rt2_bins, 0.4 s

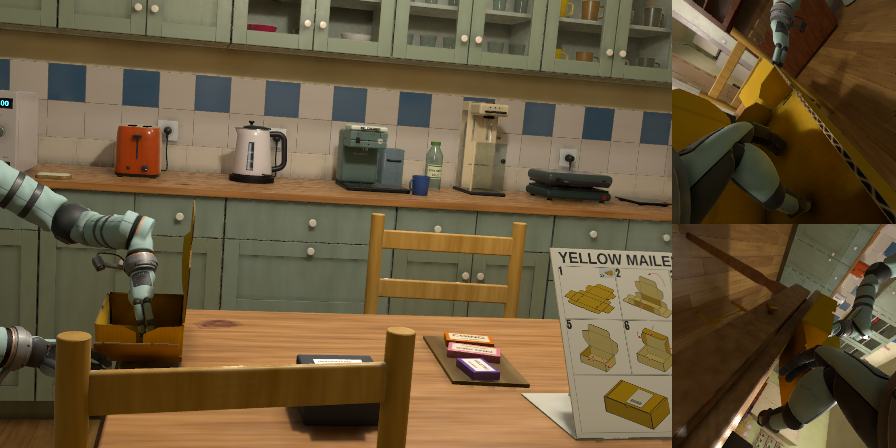R 519 -281 26, 95 -9 -31, 9 100 0, 50, tips 13 8 105, 18 71 106, 4 71 105. L 553 1 14, 14 2 -99, -25 97 -1, 64, tips 10 -1 104, 18 -79 105, 3 -77 105. Base. Camera 738 -1514 460, 11 98 -14, 99 -10 8

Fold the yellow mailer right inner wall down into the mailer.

0 130 148 167 131 147 129 97 128 128 128 128 128 128 128 128 128 128 128 128 128 128 128 60 128 128 128 128 128 128 128 128 128 128 128 128
